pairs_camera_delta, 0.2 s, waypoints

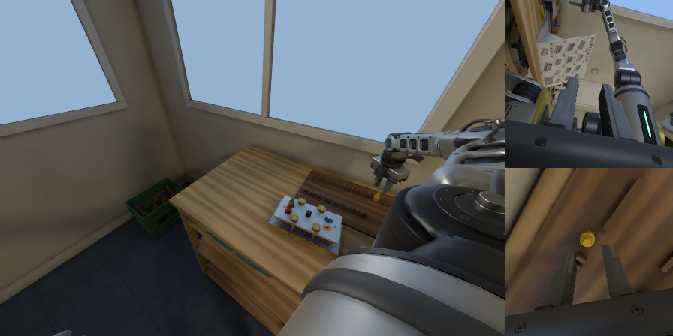R 518 77 677, 18 77 61, 23 57 -79, 30. L -251 239 224, 92 -23 32, 0 -80 -59, 25. Base. Camera 1327, 0 -81 -59

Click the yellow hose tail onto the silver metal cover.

R: position x=+1 y=+0 z=+0 rotation rx=+0.0 ry=+0.0 rz=-0.2 | L: position x=+0 y=+0 z=+0 | base forward=+0 left=+0 turn_left=+0.0
